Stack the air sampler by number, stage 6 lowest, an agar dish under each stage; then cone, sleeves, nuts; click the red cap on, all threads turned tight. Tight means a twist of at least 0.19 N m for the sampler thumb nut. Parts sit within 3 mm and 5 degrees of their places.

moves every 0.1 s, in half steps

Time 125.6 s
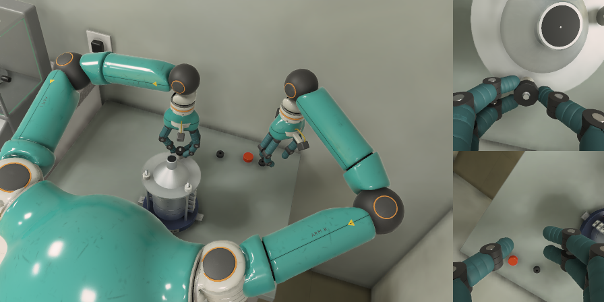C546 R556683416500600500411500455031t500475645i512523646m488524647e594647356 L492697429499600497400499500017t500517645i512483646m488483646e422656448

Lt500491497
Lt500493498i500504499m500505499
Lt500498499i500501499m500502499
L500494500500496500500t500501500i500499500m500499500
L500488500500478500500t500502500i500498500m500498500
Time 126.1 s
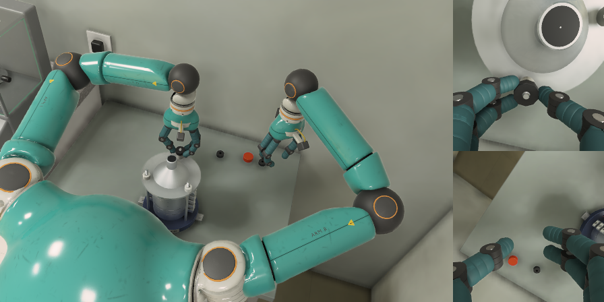C546 R556683416500600500411500455031t500475645i512523646m488524647e594647356 L492697429499600496400499498019t500518646i512482646m488482647e422656448

L500484500501454503500t500503500i500497500m500497500
L501486498501424503500t500504500i500496500m500496500e499470493
L501488498500402504500t500506500i500494500m500495500
L501494498500392504500i500496500
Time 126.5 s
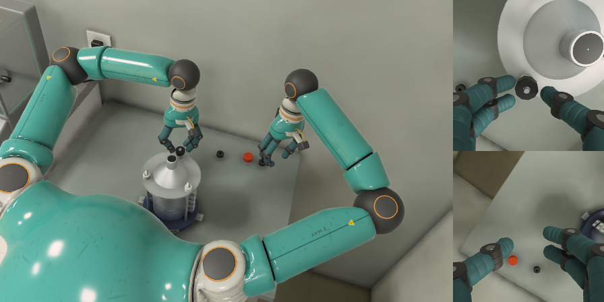C546 R556683416500600500411500455031t500475645i512523646m488524647e594647356 L492694429499600497414497450028t500522646i512477647m488478647e421650447

L501500498500390504500i500498500
L503500499503390503500e497474492
L503500499503388503500
L501500498501388503500
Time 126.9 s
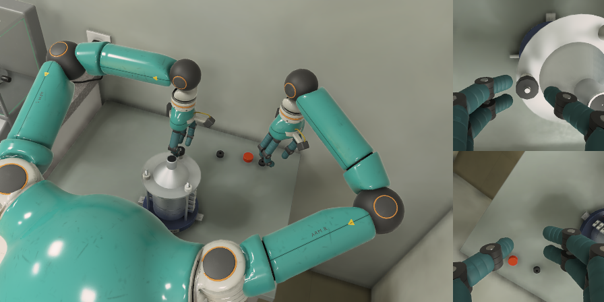C546 R556683416500600500411500455031t500475645i512523646m488524647e593647356 L493694429499600497478497403033t500525646i512475647m488476647e421646446

L500500500500388504500e493476492
L502498501500388504500
L503500499502388505500
L502502501502390505500
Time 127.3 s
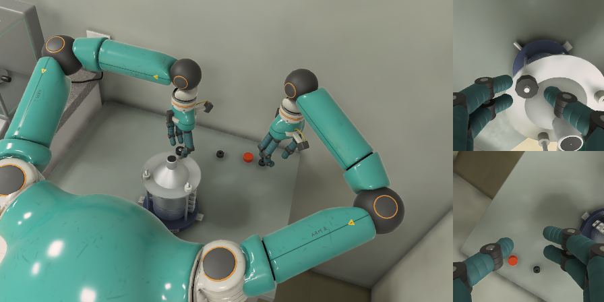C546 R556683416500600500411500455031t500475645i512523646m488524647e594647356 L493694429499600496557498418033t500525646i512475647m488476647e420641444

L502500501503390503500e497472488
L501500503501388503500
L501498503501388503500
L501500503502390505500e497474488
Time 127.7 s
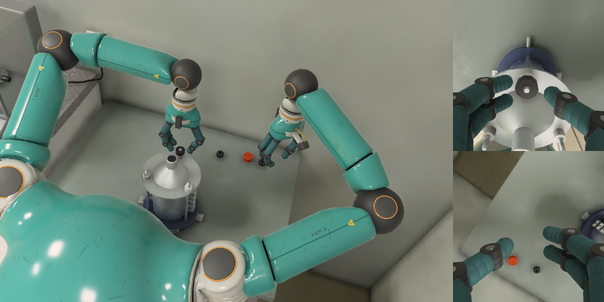C546 R556683416500600500411500455031t500475645i512523646m488524647e594647356 L493694429499600496599500485033t500525646i512475647m488476647e420636442

L499500502502390505500
L500500500500388504500e498470484
L499500502501388503500
L499500502503388503500
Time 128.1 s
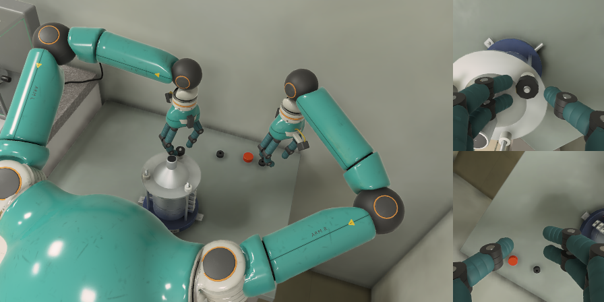C546 R556683416500600500411500455031t500475645i512523646m488524647e594647356 L493694429499600496578503562033t500525646i512475647m488476647e419629438

L497500501502390505500
L498500499500390504500e503470479
L498500499500388504500
L498500499502388505500
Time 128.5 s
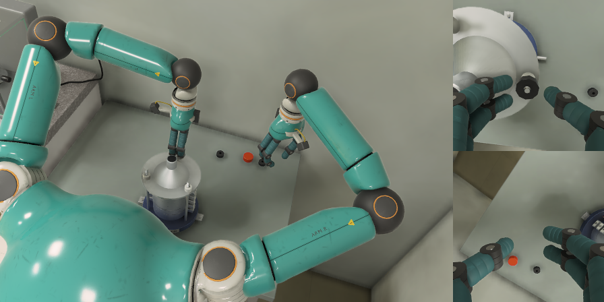C546 R556683416500600500411500455031t500475645i512523646m488524647e593647356 L493694429499600496508504600033t500525646i512475647m488476647e419623434

L498500499502390505500
L498506499501390503500
L498512499501392503500e501490492
L498516499500410504500
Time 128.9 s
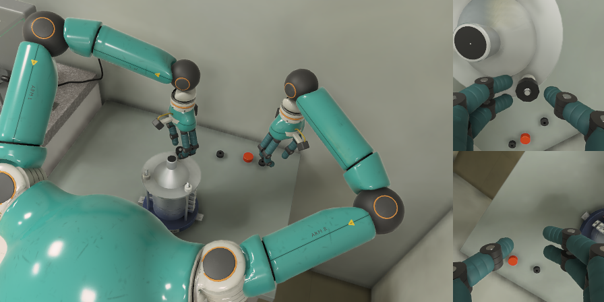C546 R556683416500600500411500455031t500475645i512523646m488524647e593647356 L492695429499600496433502575033t500525646i512475647m488476647e420619431

L500516500501432503500
L500510500502462501500
L500504500500486500500
L500500500
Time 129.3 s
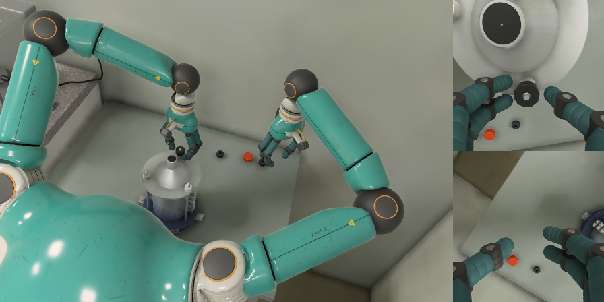C546 R556683416500600500411500455031t500475645i512523646m488524647e594647356 L492697429499600497413501549033t500525646i512475647m488476647e421618430

hold
Lt500495500i500504500m500505500
L500500500500506500500t500489500i500512500m500511500
L502500501500510500500t500496499i500503499m500503499
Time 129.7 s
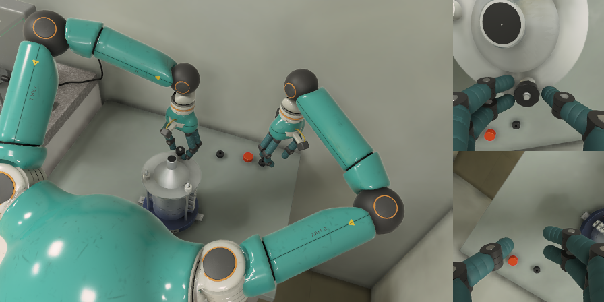C546 R556683416500600500411500455031t500475645i512523646m488524647e594647356 L492697429499600496414501551024t500521646i512479647m488480647e421618430

L501500503500514500500t500497500i500502500m500503500
L499500502500520500500t500496499i500502499m500503499
L500500500500538500500t500491497i500507498m500507498
L502500501499558497500t500488495i500511497m500510497
